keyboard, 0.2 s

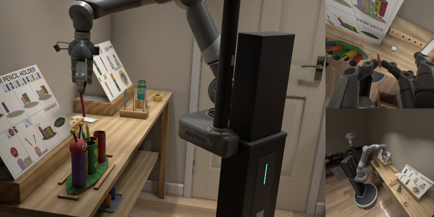R -303 345 1389, -6 100 -1, -14 0 99, 5, tips 0 -16 175, 30 100 175, 0 12 178, -30 94 176. Base. Camera 612, 1 29 96, 100 -4 0

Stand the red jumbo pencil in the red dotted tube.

> d23 r4 s44 k1 l1 x5
